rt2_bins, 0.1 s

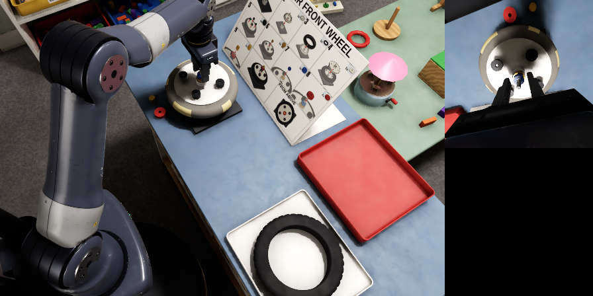R 517 297 125, -1 0 -100, 0 100 0, 37. Base. Camera 249 -266 843, 24 41 -88, 86 -51 0

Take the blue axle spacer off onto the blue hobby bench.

0 128 128 128 128 128 128 255 128 128 128
